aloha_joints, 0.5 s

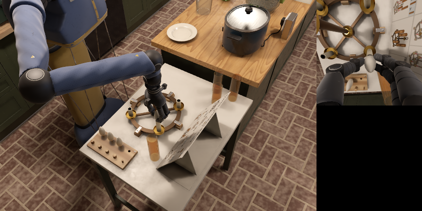R joints 85 48 -99 107 -79 -7 163, 713 -280 164, 1 0 -100, 97 -25 1, 22, tips 0 -23 176, 15 21 178, -15 21 178. Torso joints 842. Base. Camera 1180 -1000 1255, -34 54 -77, 88 46 -7
[1.491, 0.830, -1.724, 1.865, -1.379, -0.123, 2.846, 0.14, 0.000, -0.023, 0.176, 0.015, 0.021, 0.178, -0.015, 0.021, 0.178, 0.842, 0.000, 0.000, 0.000]

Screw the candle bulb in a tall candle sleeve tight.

[1.540, 0.822, -1.807, 1.868, -1.329, -0.108, 2.449, 0.18, 0.000, -0.026, 0.176, 0.015, 0.024, 0.178, -0.015, 0.024, 0.178, 0.848, 0.000, 0.000, 0.000]
